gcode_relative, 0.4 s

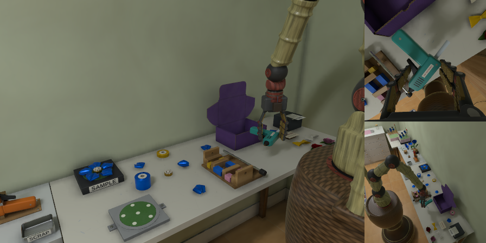R 443 -170 119, 1 -4 -100, -56 -83 3, 80. Base. Camera -166 703 564, 78 -52 -35, -57 -82 -3

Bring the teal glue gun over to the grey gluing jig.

G91 G1 X18.3 Y92.8 Z32.5 A-3.8 B-0.8 C-6.7 S76.0
